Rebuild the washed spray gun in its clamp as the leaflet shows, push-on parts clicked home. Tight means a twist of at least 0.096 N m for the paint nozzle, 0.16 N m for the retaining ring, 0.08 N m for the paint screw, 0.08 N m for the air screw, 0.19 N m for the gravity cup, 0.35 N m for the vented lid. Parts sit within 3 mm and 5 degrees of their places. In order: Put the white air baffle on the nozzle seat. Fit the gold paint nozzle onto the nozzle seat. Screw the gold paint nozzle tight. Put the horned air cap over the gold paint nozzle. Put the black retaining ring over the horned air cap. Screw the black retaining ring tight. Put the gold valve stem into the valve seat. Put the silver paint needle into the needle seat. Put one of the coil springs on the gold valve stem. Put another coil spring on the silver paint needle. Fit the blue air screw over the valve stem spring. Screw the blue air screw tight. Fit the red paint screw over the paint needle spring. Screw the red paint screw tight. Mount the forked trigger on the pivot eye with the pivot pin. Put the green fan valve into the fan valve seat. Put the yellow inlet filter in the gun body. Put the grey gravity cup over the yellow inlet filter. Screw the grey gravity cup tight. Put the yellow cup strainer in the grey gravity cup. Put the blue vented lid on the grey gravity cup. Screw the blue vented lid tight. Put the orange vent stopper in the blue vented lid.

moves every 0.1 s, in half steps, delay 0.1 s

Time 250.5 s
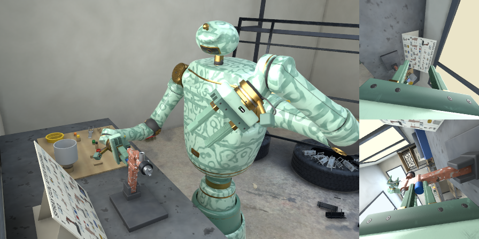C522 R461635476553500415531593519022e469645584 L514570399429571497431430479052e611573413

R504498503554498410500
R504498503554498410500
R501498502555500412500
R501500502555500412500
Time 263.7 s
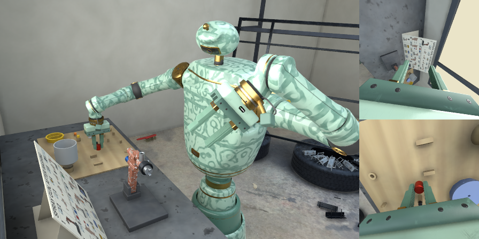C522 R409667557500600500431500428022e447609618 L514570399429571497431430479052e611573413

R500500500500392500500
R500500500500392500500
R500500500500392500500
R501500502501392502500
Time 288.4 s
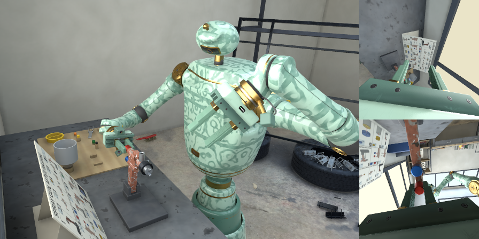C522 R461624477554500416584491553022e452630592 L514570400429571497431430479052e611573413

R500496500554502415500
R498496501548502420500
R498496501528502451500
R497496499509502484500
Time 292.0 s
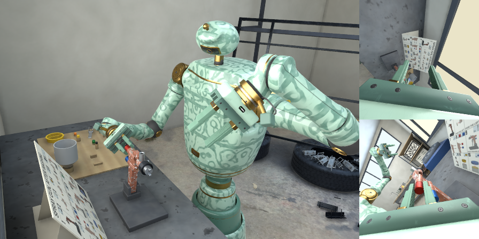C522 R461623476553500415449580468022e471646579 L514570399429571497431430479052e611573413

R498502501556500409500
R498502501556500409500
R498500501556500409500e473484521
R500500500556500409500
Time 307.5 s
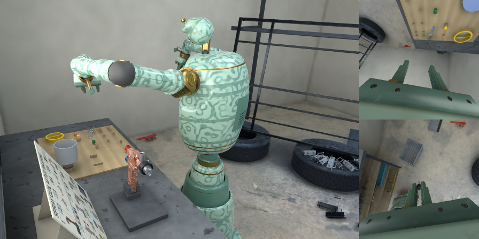C522 R500612729470594516547500588010e586580725 L401599581491571570402507480052e456555487

L534472482497486511500e537510467
L520496469498492505500
L512508462496496502500
L511508460496498500500e518552474
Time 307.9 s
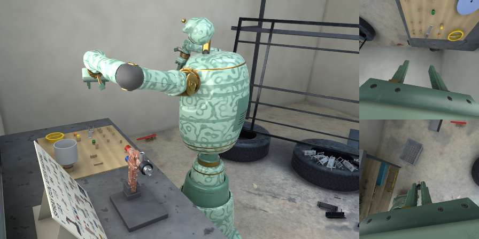C522 R500612729470594516547500588010e586580725 L407595576478571567404499470052e462562480

L513514466e518544479
L516532471496500497500e525510482
L517548468495502496500e531478486
L518558470496502493500
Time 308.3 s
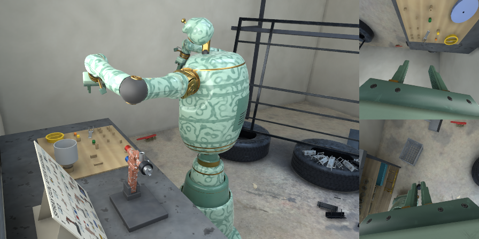C522 R500612729470594516547500588010e586580725 L409599568478573565405499469052e468565476

L519576490494504489500
L519588515495508487500
L517590541496508484500
L517584557496508484500
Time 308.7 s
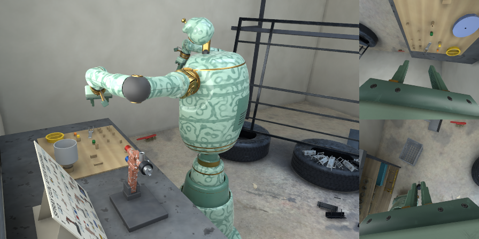C522 R500612729470594516547500588010e586580725 L413617568487576564404506474052e463574478

L512572566494508485500
L507564578492508484500
L502554585489508483500e438592587
L499548587488510486500e439558594
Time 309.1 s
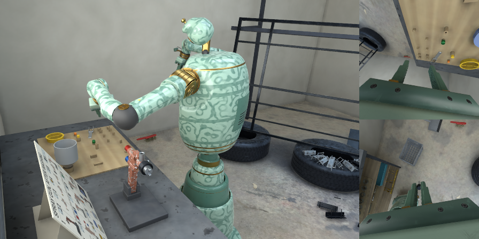C522 R500612729470594516547500588010e586580725 L415632584501580560404517479052e451602493

L491542586484508488500
L484540585480508488500
L470538579476506493500
L455538569471504497500
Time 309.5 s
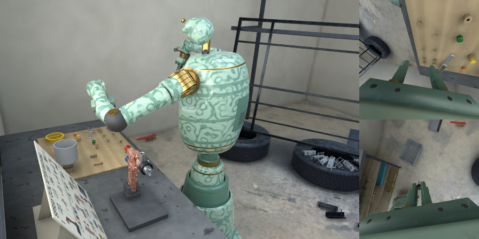C522 R500612729470594516547500588010e586580725 L412641602513586549404524483052e438608517

L442538549469502501500
L431542528467500506500
L427548507468498512500
L425554490468496517500
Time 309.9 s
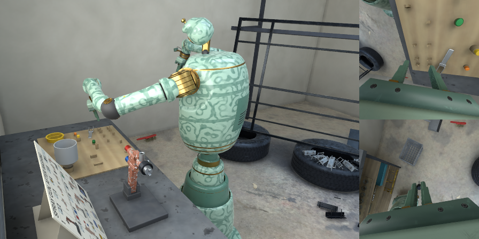C522 R500612729470594516547500588010e586580725 L398651612512596527404518479052e431603540

L425562479472496519500
L434562474476496519500
L462538479487498514500
hold
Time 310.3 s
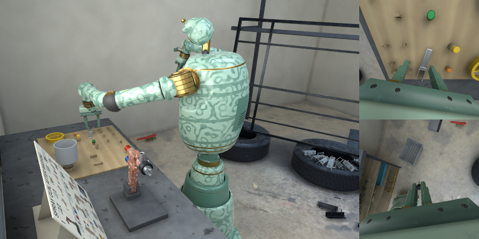C522 R500612729470594516547500588010e586580725 L384663609500600508403502474052e431603551

L497502495
hold
hold
hold
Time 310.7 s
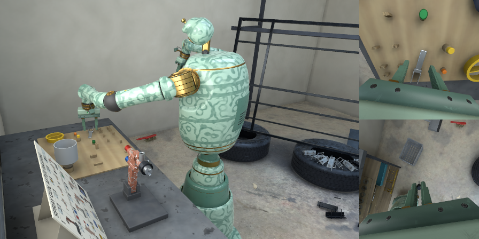C522 R500612729470594516547500588010e586580725 L383664609498600508403500474052e431603550

hold
L500500500
L501500502
hold
hold
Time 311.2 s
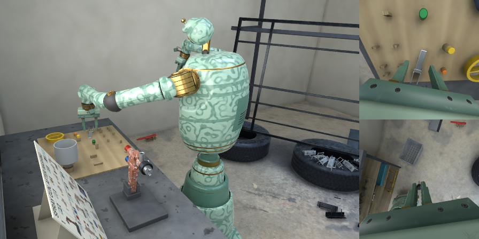C522 R500612729470594516547500588010e586580725 L383664609498600508403500474052e431603550

L499500498500500500482
L495514498500504500500
L492528498501510502500
L495530498501508502500
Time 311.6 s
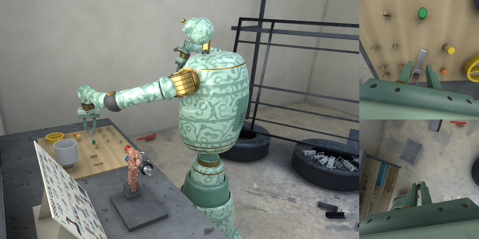C522 R500612729470594516547500588010e586580725 L382666609498600508403500477034e432604552

L499526498
L502520499
L500514500
hold
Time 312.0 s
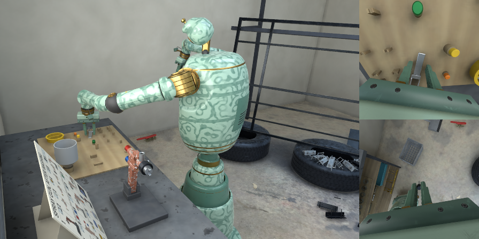C522 R500612729470594516547500588010e586580725 L382672609498600509402500479034e433606553

hold
L501500497500500500466
hold
hold
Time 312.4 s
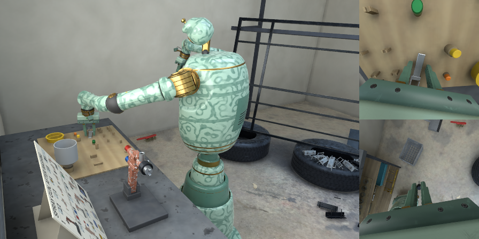C522 R500612729470594516547500588010e586580725 L382673609498600509402500479017e433606553

hold
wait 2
L500492500
L500482500
L500470500
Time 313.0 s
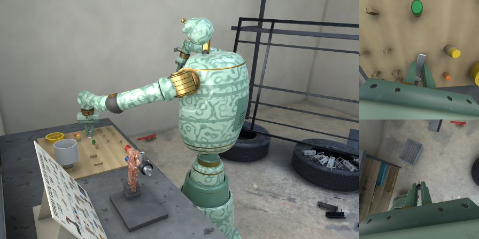C522 R500612729470594516547500588010e586580725 L382671609498600508402500479017e433605553

L499458498503502501500
L498440488512510498500
L497428468523516497500
L492430447529520496500e500492411
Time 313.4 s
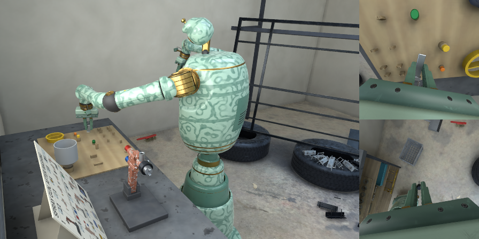C522 R500612729470594516547500588010e586580725 L381659605499599517401501486017e431601543

L490440430530522497500
L491454419531522499500
L489460415531522499500
L488464418531520499500
